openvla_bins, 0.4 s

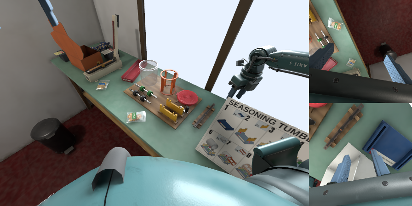R 387 -30 596, 0 67 74, 97 -18 17, 44. L -298 -185 278, 0 67 74, -97 19 -17, 110. Base. Head -15 48. Camera 623, 0 -67 -74

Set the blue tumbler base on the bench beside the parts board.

141 149 149 127 167 172 103 128 128 128 128 128 128 255 128 128 128 128 128
